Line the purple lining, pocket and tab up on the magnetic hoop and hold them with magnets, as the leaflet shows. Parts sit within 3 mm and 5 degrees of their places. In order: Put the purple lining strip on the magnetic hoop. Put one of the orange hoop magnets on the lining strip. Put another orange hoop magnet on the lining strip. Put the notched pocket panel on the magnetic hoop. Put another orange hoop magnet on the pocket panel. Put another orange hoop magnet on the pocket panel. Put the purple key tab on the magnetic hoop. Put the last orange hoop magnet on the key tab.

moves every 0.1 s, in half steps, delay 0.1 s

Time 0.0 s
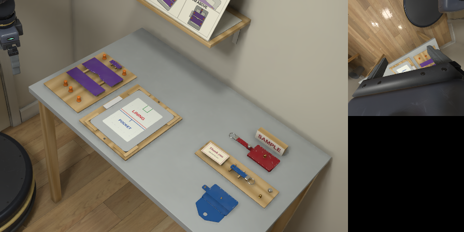C546 R409721502500600500449500586110e340648549

hold
B500497502
B499489506
B497477511
B496466516
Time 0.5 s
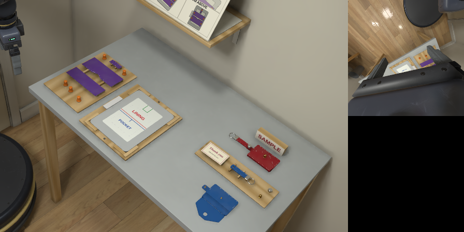C546 R411721501500600499448501585110e340648548

B496457521
B496450526
B495443529
B495438531
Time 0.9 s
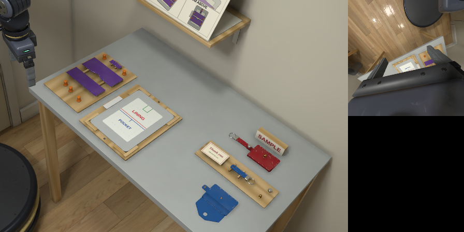C546 R423721489500600499442501582110e348648533

B495436532
B495435533
B495436533
B495440530
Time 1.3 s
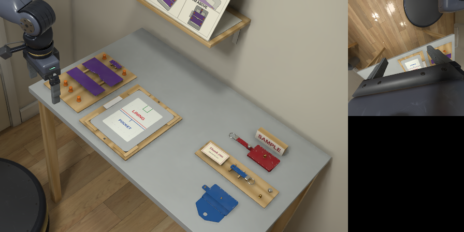C546 R441721474500600500434500575110e362648511

B495446527
B496454523
B497463519
B497473514
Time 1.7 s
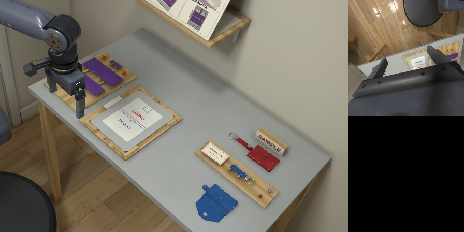C546 R456721464500600500429500570110e376648493

B498484508
hold
hold
hold
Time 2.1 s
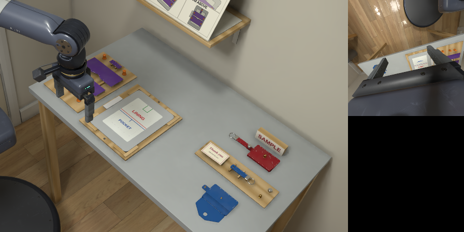C546 R461721461500600500427500569110e381648487

hold
R500506508500496500460
R498512521500492500460
R496522541500484500464
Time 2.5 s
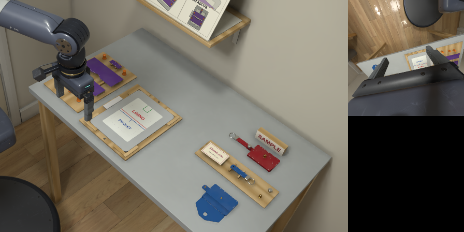C546 R460722463500600500426500567100e381648487

R495532558500476500500
R495544579500466500500
R493554594500460500500
R493558600502458499500
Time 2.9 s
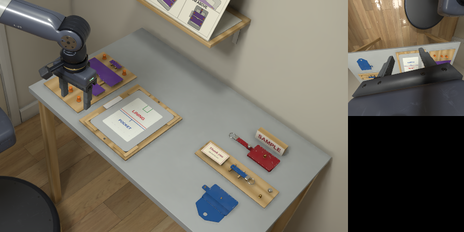C546 R460730477500600499413501550069e379647489

R494558602502458499500
R492558603502456499500
R493560605502456499500
R494560602500458500500
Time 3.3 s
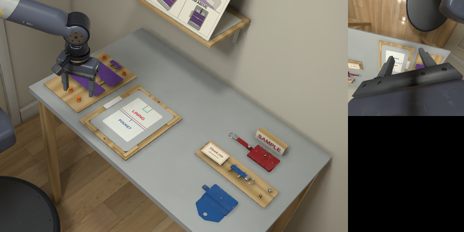C546 R458743500500600500402501519069e381648491

R495560604500456500500
R493560607503456501500
R493560607503456501500
R494558602502456499500
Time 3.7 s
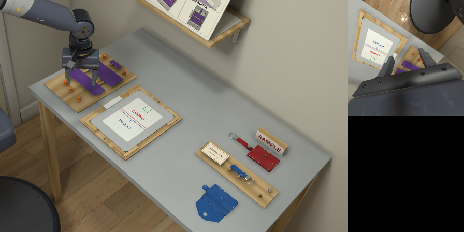C546 R457757524500600499401500486069e391649497

R496560602502456499500
R495562604502456499500
R495562604502456499500
R496558595502460499500
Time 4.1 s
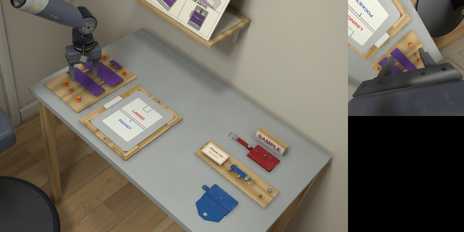C546 R455770546500600499411500454069e402654509

R496554583503464501500
R497552570503468501500
R498548555502474499500
R500544540502482499500
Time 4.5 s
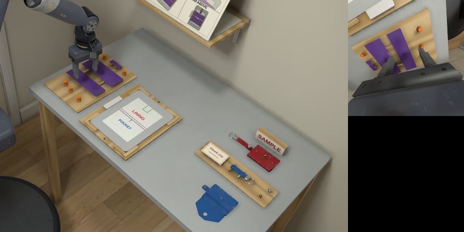C546 R455782564500600499426499433069e410662523

R500536527502488499500
R500524513
R497516505
R500508500
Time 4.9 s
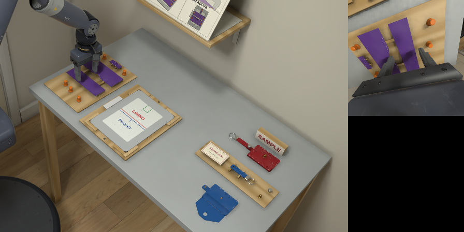C546 R454789569500600500431500427069e414667529

R499506498
hold
hold
hold
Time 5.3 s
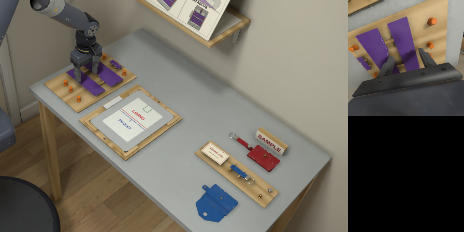C546 R454791569500600500431500427069e414668530

hold
hold
R499498498
hold
hold
R499498498
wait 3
R497506497
R495514497
R493524498500498500500
R495528497
